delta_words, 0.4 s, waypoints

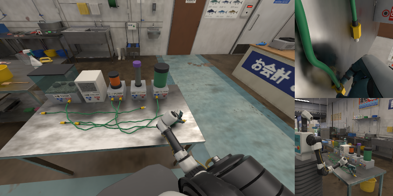R 272 645 427, 78 62 -7, -9 22 97, 10, tips 11 28 123, 16 61 124, 7 44 66, -10 41 58, -22 40 53. Base. Head -24 42. Camera 659, 1 69 72, 100 -1 0

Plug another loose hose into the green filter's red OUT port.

R down 2 tipaway 0 close 5t504506500i500498501m499499508r500499508l501499507 B500500500 E500500
